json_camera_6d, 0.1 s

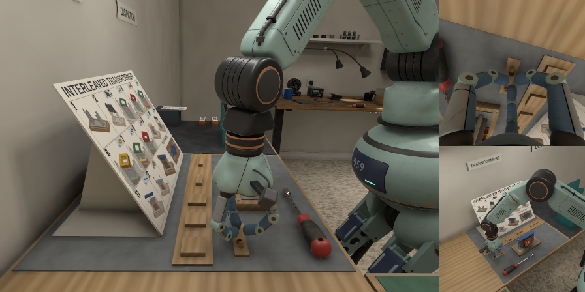R 34 148 466, -3 95 32, -97 -10 21, 12, tips 0 -14 133, 12 7 132, -12 7 132. Base. Camera 311, 3 -95 -31
{"arm": {"position": [0.034, 0.148, 0.466], "rotation": [-0.231, 0.305, -0.924, -0.973, -0.102, 0.209], "gripper": 0.012, "thumb": [0.000, -0.014, 0.133], "index": [0.012, 0.007, 0.132], "middle": [-0.012, 0.007, 0.132]}, "base": [0.000, 0.000, 0.000]}

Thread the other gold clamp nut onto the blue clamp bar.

{"arm": {"position": [0.034, 0.150, 0.466], "rotation": [-0.252, 0.301, -0.920, -0.967, -0.112, 0.229], "gripper": 0.012, "thumb": [0.000, -0.014, 0.133], "index": [0.012, 0.007, 0.133], "middle": [-0.012, 0.006, 0.132]}, "base": [0.000, 0.000, 0.000]}
